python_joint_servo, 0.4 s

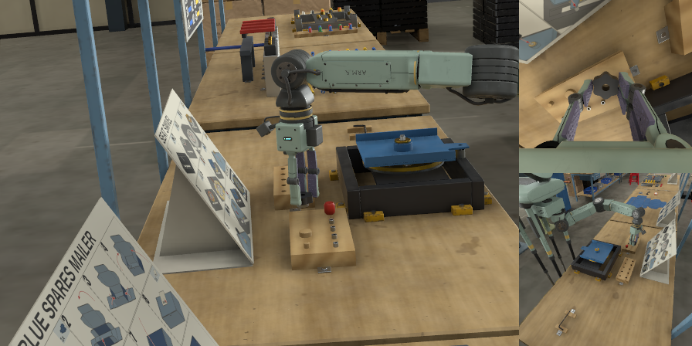R joints -47 107 95 69 73 91 7, 835 133 88, 0 0 -100, -47 -88 0, 42. Torso joints 618. Base. Camera 856 1699 614, 4 -96 -29, -100 -1 -9
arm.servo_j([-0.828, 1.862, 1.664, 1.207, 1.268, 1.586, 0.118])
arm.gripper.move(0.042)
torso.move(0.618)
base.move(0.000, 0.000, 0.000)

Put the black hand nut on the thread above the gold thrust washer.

arm.servo_j([-0.930, 1.972, 1.567, 1.511, 1.170, 1.594, -0.694])
arm.gripper.move(0.033)
